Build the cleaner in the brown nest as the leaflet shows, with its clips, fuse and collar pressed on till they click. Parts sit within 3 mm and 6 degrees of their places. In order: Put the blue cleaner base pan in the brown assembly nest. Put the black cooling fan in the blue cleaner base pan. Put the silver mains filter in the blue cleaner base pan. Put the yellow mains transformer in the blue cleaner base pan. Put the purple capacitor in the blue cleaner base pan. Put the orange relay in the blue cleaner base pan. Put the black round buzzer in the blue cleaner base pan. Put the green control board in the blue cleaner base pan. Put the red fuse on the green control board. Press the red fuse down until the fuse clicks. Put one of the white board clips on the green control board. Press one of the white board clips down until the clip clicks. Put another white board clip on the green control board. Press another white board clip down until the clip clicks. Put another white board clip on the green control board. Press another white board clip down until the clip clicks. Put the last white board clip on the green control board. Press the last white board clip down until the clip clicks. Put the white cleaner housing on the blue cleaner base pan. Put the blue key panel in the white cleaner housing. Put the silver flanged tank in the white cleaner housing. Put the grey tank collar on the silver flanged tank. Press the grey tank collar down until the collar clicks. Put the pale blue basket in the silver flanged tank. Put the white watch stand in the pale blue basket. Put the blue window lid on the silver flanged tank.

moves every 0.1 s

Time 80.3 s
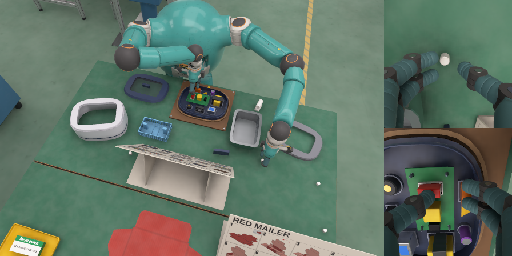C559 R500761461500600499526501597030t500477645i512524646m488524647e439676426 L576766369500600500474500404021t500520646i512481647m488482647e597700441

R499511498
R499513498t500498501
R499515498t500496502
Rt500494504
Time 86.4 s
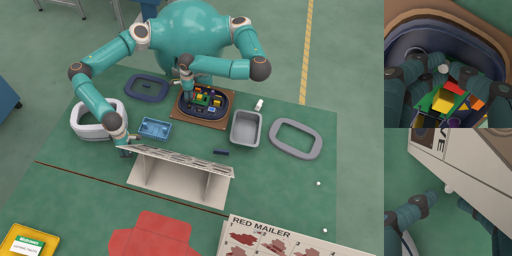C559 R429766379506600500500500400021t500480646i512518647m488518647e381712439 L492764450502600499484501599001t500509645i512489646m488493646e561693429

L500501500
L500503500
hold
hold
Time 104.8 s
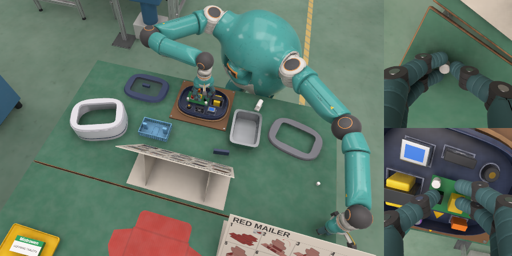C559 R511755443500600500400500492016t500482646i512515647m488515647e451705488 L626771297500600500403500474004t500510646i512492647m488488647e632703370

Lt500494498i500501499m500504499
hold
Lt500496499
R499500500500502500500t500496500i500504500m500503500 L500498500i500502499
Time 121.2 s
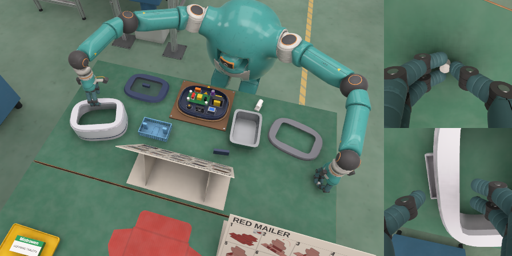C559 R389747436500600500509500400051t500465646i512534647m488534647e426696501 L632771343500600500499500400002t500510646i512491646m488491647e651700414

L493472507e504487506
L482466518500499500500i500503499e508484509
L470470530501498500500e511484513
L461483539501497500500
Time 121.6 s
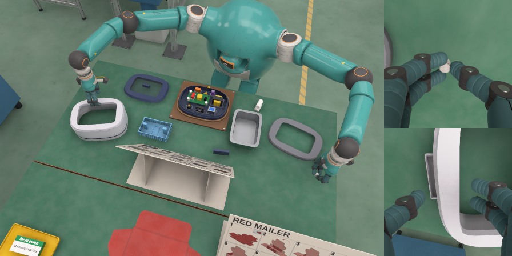C559 R389747436500600500509500400051t500465646i512534647m488534647e426696501 L626759348500600499500499400002t500510646i512491646m488491647e655694419

L456493543501497500500
L454496544501497500500t500496498
L454496545500497501500
L454496545501497501500
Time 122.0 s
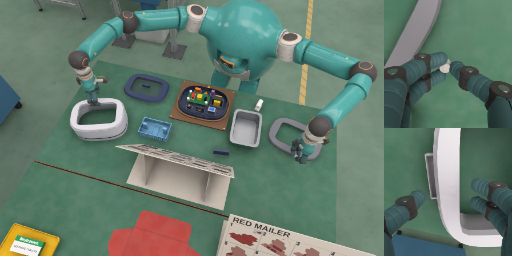C559 R389747436500600500509500400051t500465646i512534647m488534647e426696501 L604755369500600499505499400002t500510645i512491646m488491647e658691422

L454495545501497500500
L454496544501497500500
L454496544501497500500e483492489
L455496544501497501500e478491487
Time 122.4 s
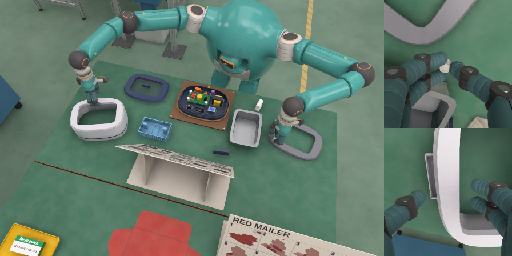C559 R389747436500600500509501400051t500465646i512534647m488534647e426696501 L587754386500600500509500400002t500510645i512491646m488491647e653689418

L455496545501497500500e473490485
L455496544501496500500
L454496544
L455496543500497501500
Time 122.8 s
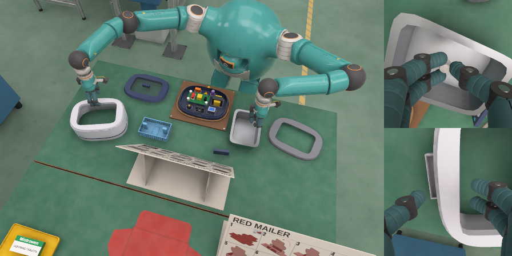C559 R389747436500600500509501400051t500465646i512534647m488534647e426696501 L564751408500600500514500401002t500510645i512491646m488491647e638685411

L455496544500496500500
L454495544501496500500e446487489
L454495544501497501500e444486494
L455496543500497501500e441487499
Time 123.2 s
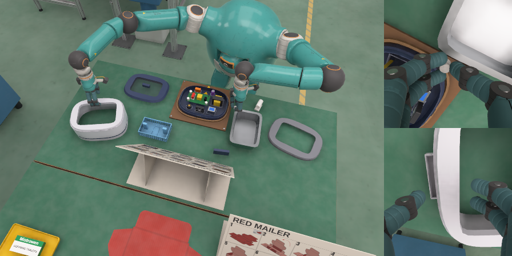C559 R389747436500600501509501400051t500465646i512534647m488534647e426696501 L544749428500600500519500402002t500510645i512491646m488491647e615680406

L455496544500497500500
L455496543501497500500
L458502541501497501500
L463514535500498501500
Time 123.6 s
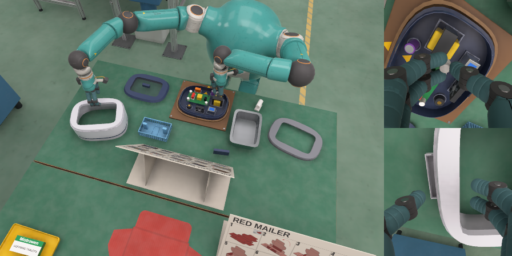C559 R389747436500600500509500400051t500465646i512534647m488534647e426696501 L525749447500600500523500403002t500510645i512491646m488491647e588676410

L474522525500498500500
L487524513
L497519503
hold
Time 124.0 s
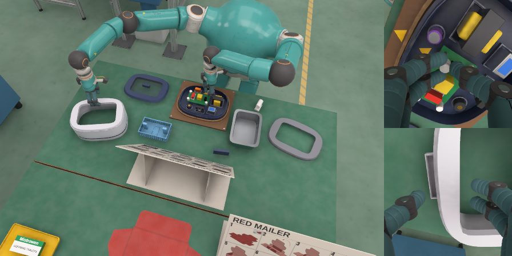C559 R389747436500600500509500400051t500465646i512534647m488534647e426696501 L517757454500600500525500403002t500510645i512491646m488491647e576680412

hold
hold
L500500500
L500504500500501501500
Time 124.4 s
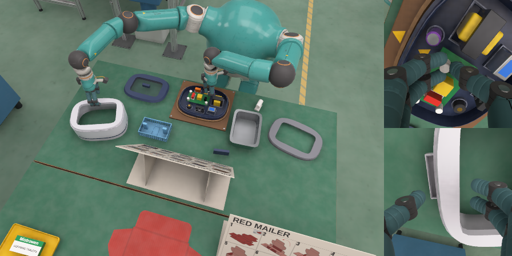C559 R389747436500600500509500400051t500465646i512534647m488534647e426696501 L518758454500600500525500403002t500510645i512491646m488491647e576681411

L500509501501501502500e500503499
L500511501e500502499
L501510500e499504499
R500500500 L500508500
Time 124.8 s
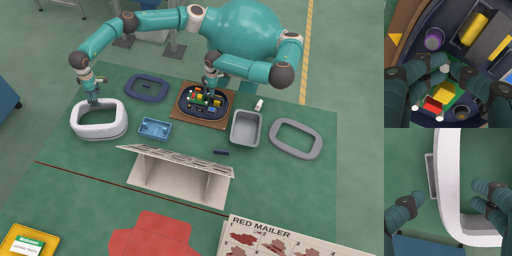C559 R389747436500600500509501400051t500465646i512534647m488534647e426696501 L518763454498600501524502403002t500510645i512491646m488491647e576682411

L500507500
L500505500
hold
hold
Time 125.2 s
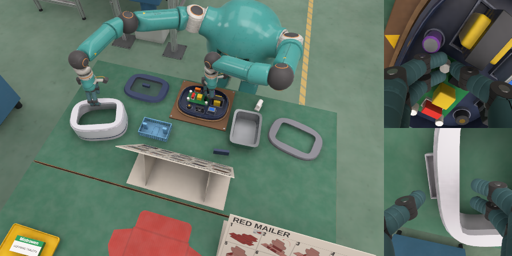C559 R389747436500600500509500400051t500465646i512534647m488534647e426696501 L518765454498600501524502403002t500510645i512491646m488491647e576683411

hold
Lt500499500i500501500m500502499
L500500501t500499500i500501500m500501500
Lt500502500i500498500m500498500
L499500502t500503500i500497500m500497500
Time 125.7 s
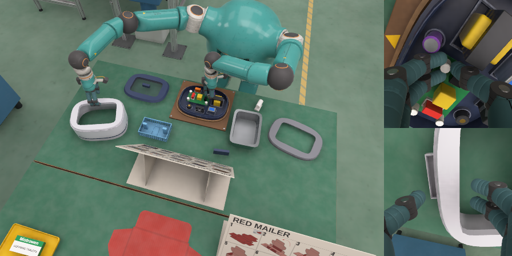C559 R389747436500600500509500400051t500465646i512534647m488534647e426696501 L518764454498600501524502403003t500511646i512491647m488491647e576683411

Lt500504500i500495500m500495500
L499499502t500504500m500495500
L500495501t500503499
L500490501t500501499
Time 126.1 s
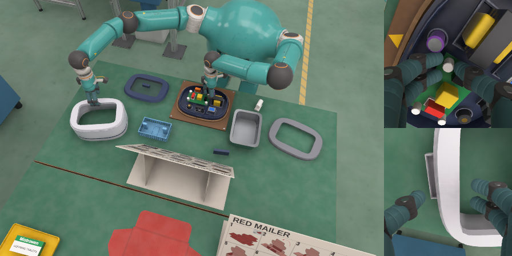C559 R389747436500600500509500400051t500465646i512534647m488534647e426696501 L517764455498600501524502403013t500516646i512486647m488486647e575683411

L500490501500498500500i500499500
L498493503499495500500
L496497508499489499500
L495499512499486498500
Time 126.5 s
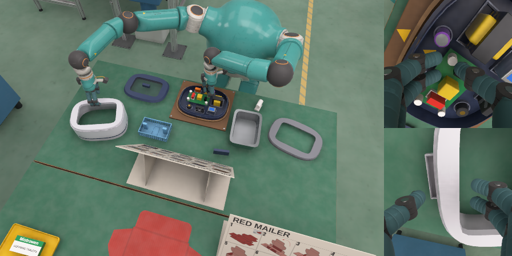C559 R389747436500600500509500400051t500465646i512534647m488534647e426696501 L517760456498600500530501404013t500516645i512485647m488485647e574680413

L497500509500490499500
L499500503500496500500
hold
L500500500
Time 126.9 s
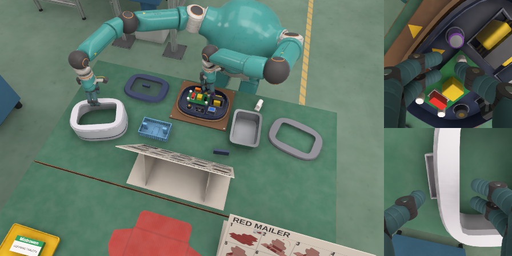C559 R389747436500600500509500400051t500465646i512534647m488534647e426696501 L516760459500600500541500409014t500516645i512485647m488485647e572679414

hold
L500502500
L501504499
L501506499
L501508498
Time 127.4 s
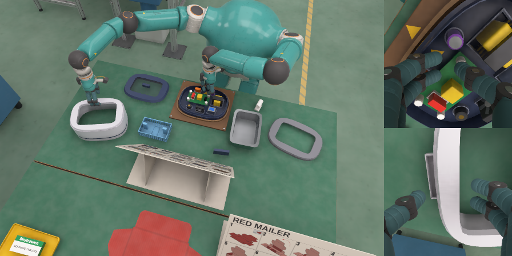C559 R389747436500600500509500400051t500465646i512534647m488534647e426696501 L516762458499600500541500409013t500515645i512485647m488485647e572680414

L501508498t500501501
L501510498
L501512497t500504503
L501514497t500506504
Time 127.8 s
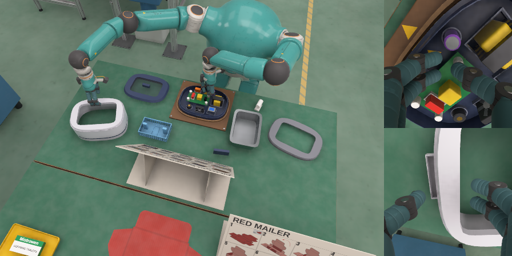C559 R389747436500600500509500400051t500465646i512534647m488534647e426696501 L516763458499600499541499409009t500511643i512485647m488485647e572681414

L501514499t500508504
Lt500510505
Lt500512506
Lt500513507
R499501499t500505500i500495500m500495500 L500512500t500514507
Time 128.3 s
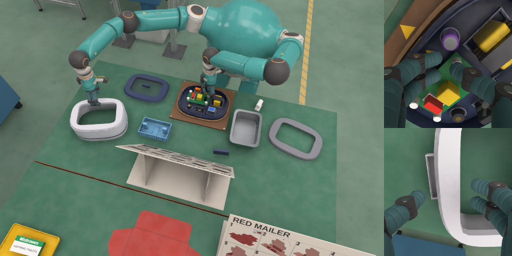C559 R389747436500600500509500400051t500465646i512534647m488534647e426696501 L516763457499600499541499409008t500510642i512485647m488485647e572681414

R499506499m500494500 L499504502t500515507
R499511499t500505500i500494500 L499497504t500516507
R499512499t500506500i500494500m500494500 L499494503
R500511499t500506500i500494500m500494500 L500491501t500510503
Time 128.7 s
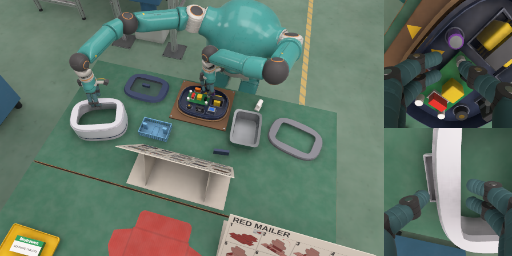C559 R389751436500600501509501400040t500471646i512528647m488528647e426698501 L516761459500600499541499409021t500524649i512485647m488485647e571680414

R501508500t500506500i500494500m500494500 L500487500t500498499
R501505500t500506500i500494500m500494500 L500486500t500492497
R500503500t500501500i500494500m500494500 L500491500t500491496
Ri500494500m500494500 Lt500493497
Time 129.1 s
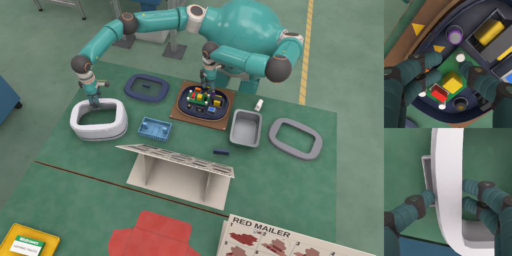C559 R389753436500600500509500400029t500476646i512522647m488522647e425699501 L516756459499600500541500409019t500521648i512485647m488485647e573678415

Rt500508497i500494498m500494498
Rt500524491i500485494m500485494
Rt500536482i500476489m500476489
Rt500537480i500473488m500473487
R500499500m500472487 L501500498t500504500i500496500m500496500
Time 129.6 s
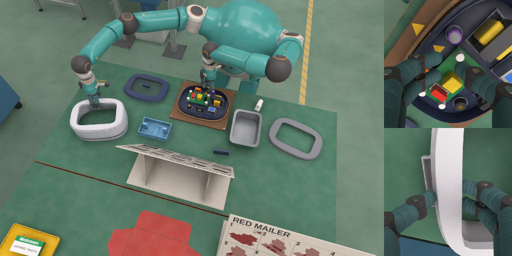C559 R389753436500600500509500400025t500478645i512520647m488520647e425699501 L516756459500600500541500409014t500516645i512485647m488485647e573678415

R500489500499499500500t500535481i500472487 L506497491500497500500t500512500i500487500m500488500
R502477500499497500500 L512494482500493500500t500520500i500479500m500480500
R513467501500485500500m500471487 L519490470500488500500t500525500i500474500m500474500
R525463501500471500500 L526487460500485499500t500526500i500474500m500474500e544493489
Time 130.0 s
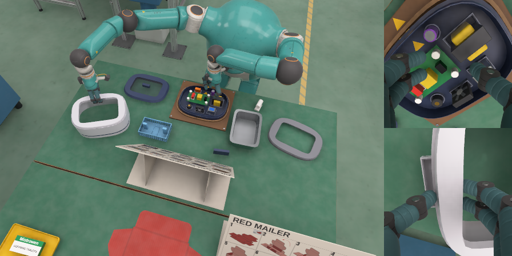C559 R393743436500600501524501403025t500479644i512521647m488521647e426695502 L522753449500600500553500415057t500538646i512463647m488463647e582677411

R534472503499460500500 L530485453500483499500e550493491
R538484504499454499500 L531484451500481500500
R539493504499452499500 L530484452500481500500
R541494503499451499500 L531484451500481500500
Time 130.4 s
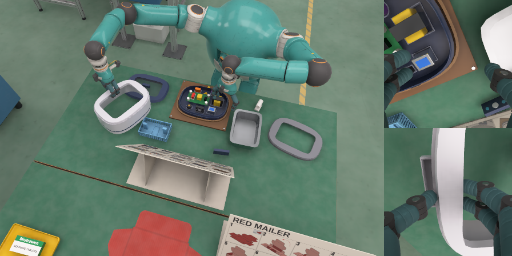C559 R409737437499600499581500441025t500479644i512521647m488521647e424691510 L536746427500600500574501433085t500552646i512450647m488450647e604675408

R541494503500451499500 L531484450500482499500
R541494503500451499500e500495508 L531484451499482499500
R540495504499451499500e500495507 L530484451499481500500
R540494504499451499500e500497504 L530484451499481500500
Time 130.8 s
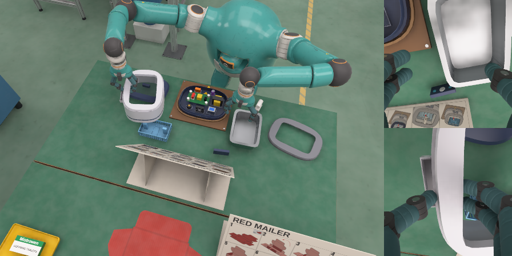C559 R427735439500600499599501511025t500479644i512521647m488521647e424690513 L549739405499600500590501456085t500552646i512450647m488450647e622676410

R540495503500451500500e501497499 L529485454500483499500
R541495503500451500500 L526486458500485499500
R541494503500451499500 L520490467499488500500
R540494503500451499500 L514493478499491500500
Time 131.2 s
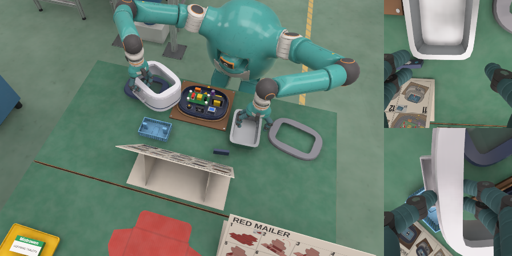C559 R445732440499600498566502576025t500479644i512521647m488521647e424689513 L560733389500600500597501476085t500552646i512450647m488450647e631678411

R540494503500451500500 L507496489
R540495503500451500500t500533483m500470486
R540495503500451500500e505496487
R540494504500451500500e506496485
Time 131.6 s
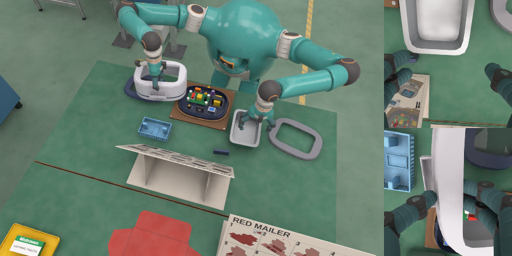C559 R463730442500600497497503600025t500479644i512521647m488521647e426688508 L561733387500600500598500478085t500552646i512450647m488450647e631678412

R539494503500454500500e507496483
R534497503501459501500
R524503502501470501500
R515508501501482500500
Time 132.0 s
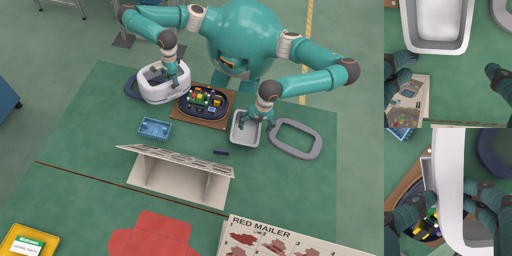C559 R476731443500600497447502584025t500479644i512521647m488521647e428688501 L561733387500600500598500478085t500552646i512450647m488450647e631678412

R507507500500492499500
hold
R499499501501500500500
hold
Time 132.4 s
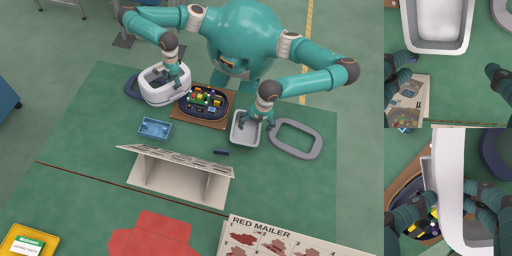C559 R477732443501600497443503582025t500479644i512521647m488521647e428689500 L561733388500600500598500478085t500552646i512450647m488450647e631678412

hold
B500500499
B497496489
B491489471
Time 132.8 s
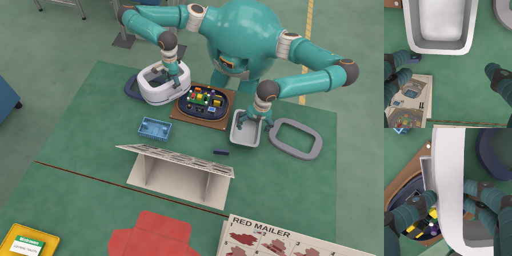C559 R475732446500600498445502583025t500479644i512521647m488521647e428689502 L557733388500600500597500476085t500552646i512450647m488450647e630678411

R499499502500500501500 B485483455
B483480448
B485482453
B489488467
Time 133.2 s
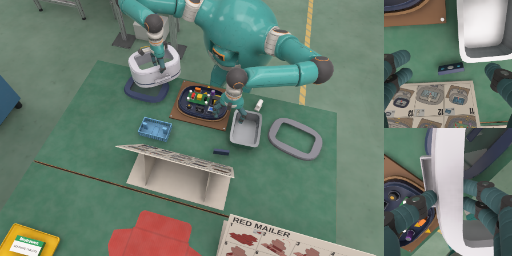C559 R459732470500600497457503590025t500479644i512521647m488521647e422689531 L533732401500600500593500462085t500552646i512450647m488450647e609678412

B495495486
hold
hold
Ri500470486m500470485
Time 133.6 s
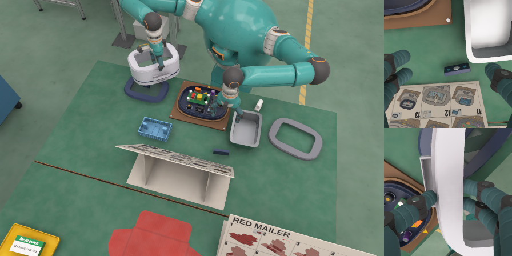C559 R459732471500600497458502591025t500479644i512521647m488521647e421689536 L532733401500600500592500461085t500552646i512450647m488450647e606678413

R499499501
hold
hold
R501499500501499500500 L500502499
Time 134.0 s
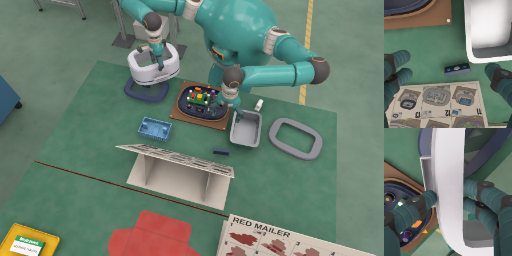C559 R459732471500600497458502591025t500479644i512521647m488521647e421689536 L532733402500600500592500461085t500552646i512450647m488450647e606678413

R508500499501491500500 L500509494499499500500
R516500498500481501500 L499520486498497500500
R527501497500468501500 L499533477497496501500
R535501496501458501500 L499542471496495501500
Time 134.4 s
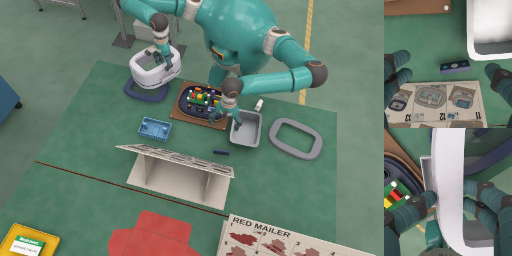C559 R467732470500600497428502570025t500479644i512521647m488521647e422689531 L531744394500600497594499466085t500552646i512450647m488450647e605681411

R540501495501453502500e510501469 L499546468495494501500
R541501495500451502500e512501468 L498544469495494501500
R542501496500450501500e514502467 L499534476496496501500
R542502496501450501500e517503465 L499523484497497501500
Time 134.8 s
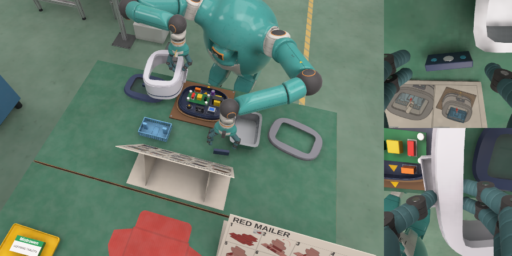C559 R485733468499600497400500503025t500479644i512521647m488521647e427690517 L531760382499600491596498473085t500552646i512450647m488450647e602688408

R542502496501450502500e520503464 L500511492
R542501496500450502500e523504464
R542500496500450501500t500530486e524502467 L500499500
R542502496500450501500e526493472
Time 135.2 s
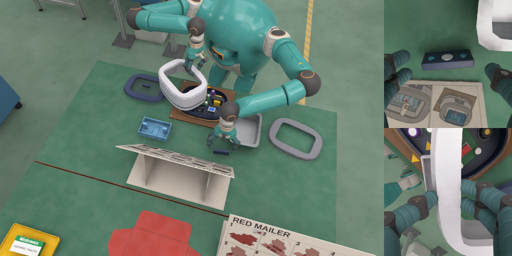C559 R504734467499600497425498434021t500481644i512520646m488519646e437692502 L531762381499599490596498474085t500552646i512450647m488450647e602689408

R539503495500453502500e527493474
R535505496500457501500e525500476
R524512498500470501500e517508482
R512516499499484501500
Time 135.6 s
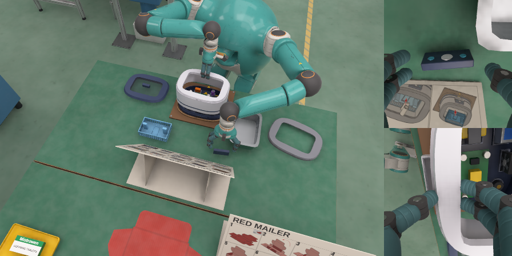C559 R516737465499600497468497405021t500481644i512519646m488519646e447692492 L531762381499599490596498474085t500552646i512450647m488450647e602689408

R504512500500494500500
hold
R500500500499500500500
hold
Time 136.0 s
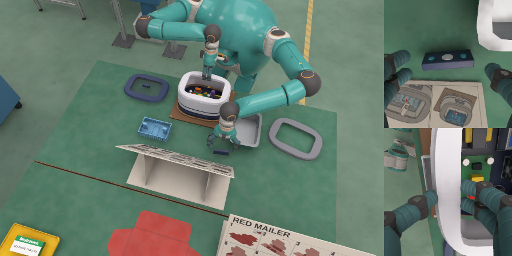C559 R517740465499600497474497404021t500481644i512519646m488519646e448694491 L531762381499599490596498474085t500552646i512450647m488450647e602689408

hold
R499502499500500499500
R499506499500500498500
R499507499500500498500
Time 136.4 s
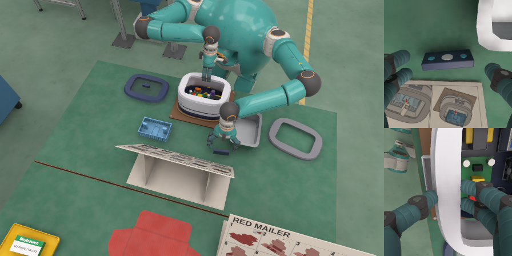C559 R517742465501600498474498404021t500481644i512519646m488519646e447696491 L531762381499599490596498474085t500552646i512450647m488450647e602689408

R500507500
R500506500
R500505500
R500503500
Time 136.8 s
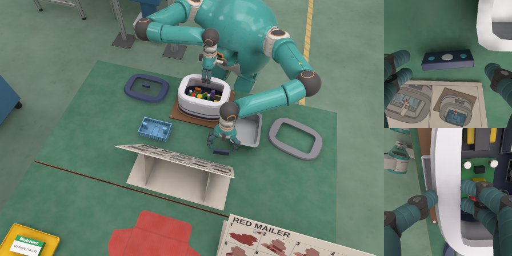C559 R517745465501600498474498404021t500481644i512519646m488519646e446698491 L531762381499599490596498474085t500552646i512450647m488450647e602689408

hold
hold
R500500500t500516494i500485494m500484494 L500506500t500489500i500508500m500507500
R500499499499501500500t500499500i500499500m500499500 L499512499t500487500i500511500m500511500
R500498499t500499500i500501500m500501500 L499514499i500511500m500511500
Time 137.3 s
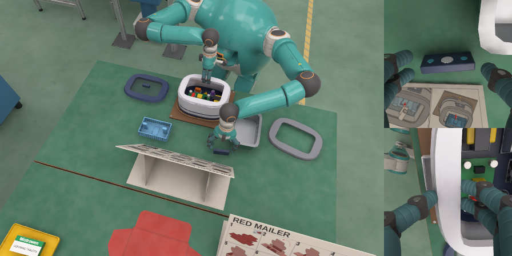C559 R517745465501600498473498404023t500480644i512520647m488520647e446698491 L531765381499599490596498474072t500544646i512455647m488455647e601690408

R500497500t500497500i500502500m500502500 L500512500t500502500i500499500m500499500
R500495500t500497500i500504500m500504500 L500509500t500499500i500500499m500501500
R500491500t500494500i500507500m500506500 L500506500t500494499i500503499m500504499
R500488500i500506500 Lt500488498i500510499m500510499
